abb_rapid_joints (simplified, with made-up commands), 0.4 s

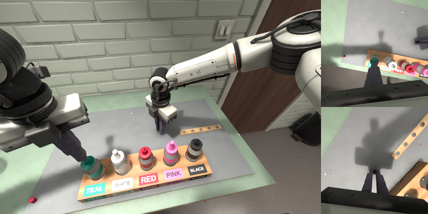R joints 106 16 -123 88 -71 63 -56, 480 -74 26, 0 0 -100, -87 -50 0, 12. L joints 120 47 -103 127 -68 85 -83, 333 165 175, 0 0 -100, 34 -94 0, 0. Torso joints 333. Base. Camera 151 -15 489, 71 -13 -69, -18 -98 0
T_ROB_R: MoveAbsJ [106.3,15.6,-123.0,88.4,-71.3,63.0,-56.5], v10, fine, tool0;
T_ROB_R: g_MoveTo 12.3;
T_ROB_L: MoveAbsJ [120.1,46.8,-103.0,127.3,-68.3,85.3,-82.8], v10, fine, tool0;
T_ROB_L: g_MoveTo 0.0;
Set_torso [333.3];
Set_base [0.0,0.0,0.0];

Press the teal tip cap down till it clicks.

T_ROB_R: MoveAbsJ [110.5,17.1,-122.9,91.5,-68.8,64.3,-56.3], v80, fine, tool0;
T_ROB_R: g_MoveTo 0.4;
T_ROB_L: MoveAbsJ [121.5,48.4,-102.0,126.8,-66.1,87.6,-84.4], v50, fine, tool0;
T_ROB_L: g_MoveTo 25.0;
Set_torso [334.1];
